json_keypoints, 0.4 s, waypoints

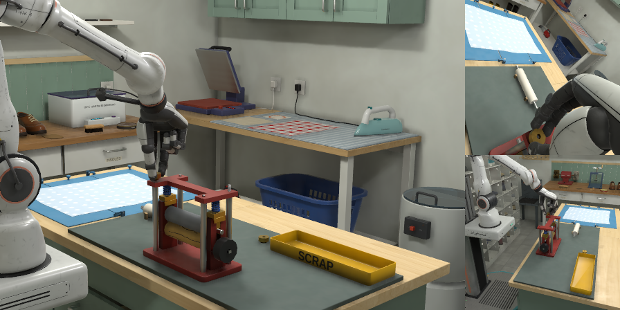R 496 80 241, 1 0 -100, 79 61 0, 19, tips 22 46 176, 35 86 178, 9 86 178, -14 61 79, -31 59 73. Base. Camera -561 -1324 660, 67 71 -21, 73 -68 1
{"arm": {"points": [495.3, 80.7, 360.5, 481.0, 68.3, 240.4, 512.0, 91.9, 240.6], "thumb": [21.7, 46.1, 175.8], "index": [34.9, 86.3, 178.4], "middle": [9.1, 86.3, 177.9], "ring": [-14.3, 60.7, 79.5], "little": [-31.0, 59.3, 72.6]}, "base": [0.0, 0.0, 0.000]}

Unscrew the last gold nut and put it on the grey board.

{"arm": {"points": [497.2, 79.5, 361.6, 494.3, 68.6, 241.5, 502.0, 91.5, 241.7], "thumb": [21.7, 60.5, 171.8], "index": [32.0, 77.4, 175.5], "middle": [8.8, 78.7, 175.0], "ring": [-14.8, 60.6, 79.4], "little": [-30.2, 59.1, 73.2]}}
